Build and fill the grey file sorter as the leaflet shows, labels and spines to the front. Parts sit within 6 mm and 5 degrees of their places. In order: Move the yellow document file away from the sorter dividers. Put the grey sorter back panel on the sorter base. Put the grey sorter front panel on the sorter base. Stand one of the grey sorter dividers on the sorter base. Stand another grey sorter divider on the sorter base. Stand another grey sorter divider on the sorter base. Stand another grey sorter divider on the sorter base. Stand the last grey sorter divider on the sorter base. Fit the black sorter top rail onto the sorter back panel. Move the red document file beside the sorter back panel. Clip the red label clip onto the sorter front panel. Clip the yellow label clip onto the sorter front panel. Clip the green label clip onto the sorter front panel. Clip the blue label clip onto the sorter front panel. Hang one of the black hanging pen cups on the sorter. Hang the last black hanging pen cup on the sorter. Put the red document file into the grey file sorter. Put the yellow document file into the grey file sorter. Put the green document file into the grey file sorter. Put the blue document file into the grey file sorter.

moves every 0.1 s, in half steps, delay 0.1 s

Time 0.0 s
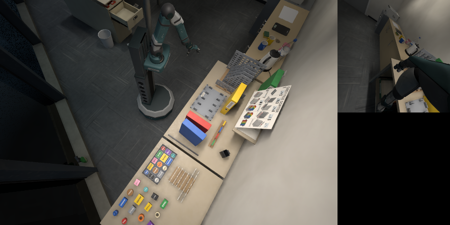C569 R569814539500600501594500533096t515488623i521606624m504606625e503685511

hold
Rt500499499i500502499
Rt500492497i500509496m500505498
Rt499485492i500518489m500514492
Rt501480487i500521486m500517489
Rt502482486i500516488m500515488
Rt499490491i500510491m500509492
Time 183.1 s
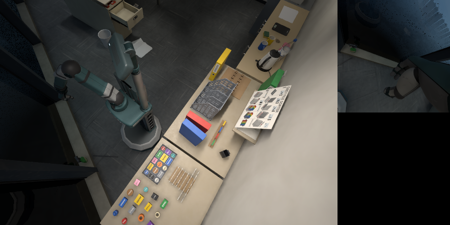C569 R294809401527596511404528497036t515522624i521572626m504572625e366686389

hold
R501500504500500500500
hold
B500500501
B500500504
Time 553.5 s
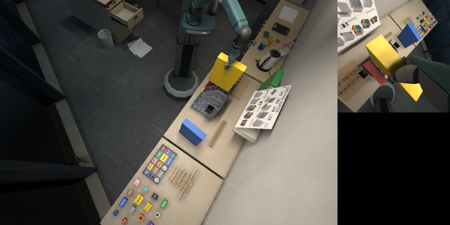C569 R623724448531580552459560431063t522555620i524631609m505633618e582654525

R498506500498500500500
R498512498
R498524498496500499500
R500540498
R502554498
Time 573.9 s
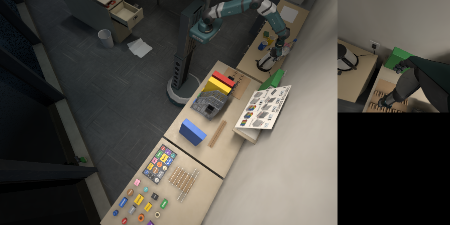C569 R741774502487591540561539431085t515497624i521597625m504597625e654674527

R535534431483484483500t500502500i500497500m500499500
R535532429483484483500i500498500m500499500
R534530427482484485500t500501500
R534528427482484487500
R534528427482488487500
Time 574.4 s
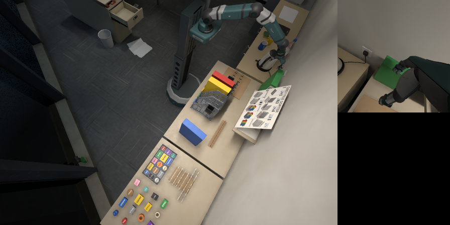C569 R751783483495597524575520437080t515499624i521594625m504595625e658685520

R534526425482488487500
R532524425482490489500
R530524426484492489500
R523522439487494492500
R516518458491496494500
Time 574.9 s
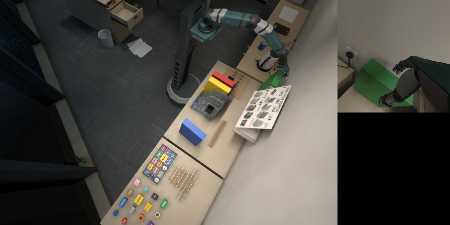C569 R760790464502600509582503442080t515499624i521594625m504595625e661701512

R508510479
R501504492498500498500
hold
hold
R502508500
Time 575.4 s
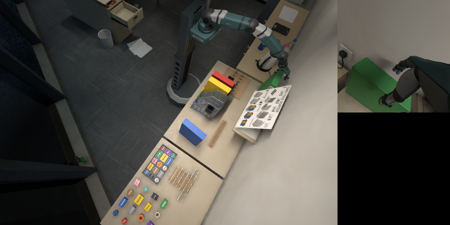C569 R761791460504600506582500443080t515499624i521594625m504595625e661708510

R504518499
R506526499
R504528499
R502530500
R500528500
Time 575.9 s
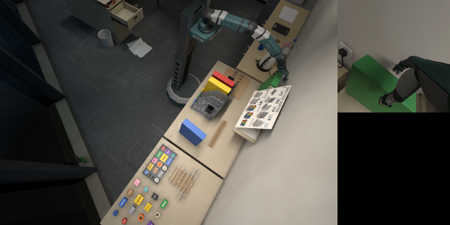C569 R762797460504600506582500443080t515499624i521594625m504595625e662713510

R500528500
R500526500
R500524500
R500516500
R500508500
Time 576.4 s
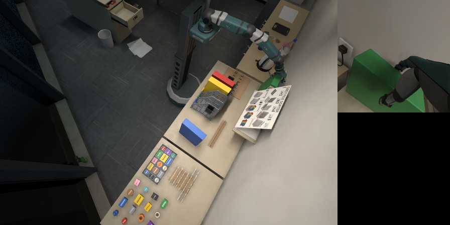C569 R762804460504600506582500443080t515499624i521594625m504595625e662720510

hold
hold
Rt500507500i500495500m500495500
hold
Ri500495500m500495500
Rt500506500i500495500m500495500
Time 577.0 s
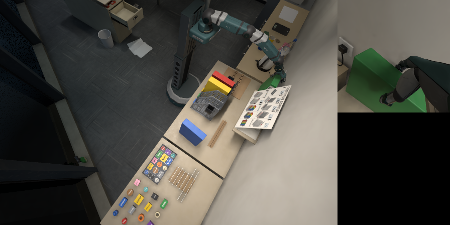C569 R763804460504600506582500443072t515504624i521591625m504591625e662721510

Rt500506500i500495500m500495500
Ri500495500m500495500
Rt500505500i500495500m500495500
Rt500504500i500495500m500495500
Rt500504500i500495500m500495500
